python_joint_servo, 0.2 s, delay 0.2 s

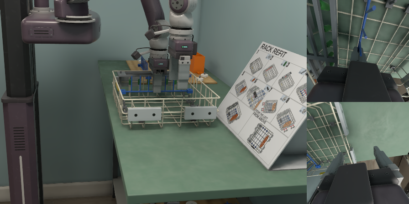R joints 40 26 32 94 0 28 -40, 356 -437 173, 0 0 -100, 0 -100 0, 94. L joints -48 51 31 71 0 27 49, 356 -136 59, 0 1 -100, 1 -100 -1, 5. Torso joints 880. Base. Camera 70 -1498 459, 19 93 -31, 98 -18 4
right.servo_j([0.698, 0.460, 0.553, 1.634, 0.005, 0.492, -0.703])
right.gripper.move(0.094)
left.servo_j([-0.834, 0.896, 0.533, 1.248, -0.007, 0.469, 0.850])
left.gripper.move(0.005)
torso.move(0.880)
base.move(0.000, 0.000, 0.000)

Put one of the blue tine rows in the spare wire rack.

left.servo_j([-0.830, 0.909, 0.538, 1.241, 0.006, 0.453, 0.825])
left.gripper.move(0.000)
